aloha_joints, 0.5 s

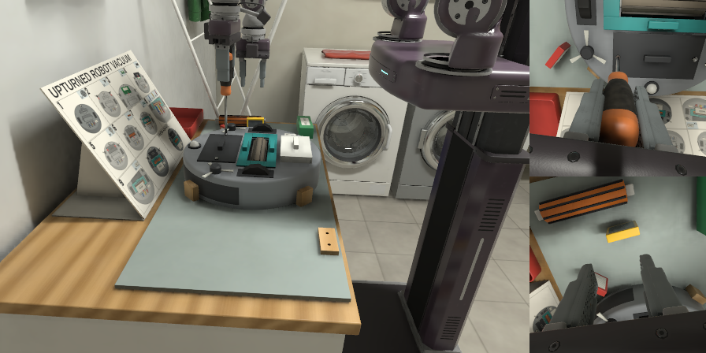R joints 4 24 38 85 0 33 -93, 459 -214 172, 0 0 -100, -100 1 0, 46. L joints -23 36 21 70 0 52 13, 509 4 239, 1 0 -100, 16 99 0, 30. Torso joints 792. Base. Camera 386 914 436, 2 -89 -46, -100 -4 3
[-0.393, 0.633, 0.370, 1.217, -0.006, 0.915, 0.234, 0.32, 0.063, 0.421, 0.665, 1.479, 0.000, 0.579, -1.619, 0.49, 0.792, 0.000, 0.000, 0.000]

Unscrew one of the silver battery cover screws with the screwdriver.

[-0.393, 0.649, 0.363, 1.202, -0.003, 0.925, 1.395, 0.22, 0.063, 0.421, 0.664, 1.478, 0.000, 0.580, -1.619, 0.49, 0.792, 0.000, 0.000, 0.000]
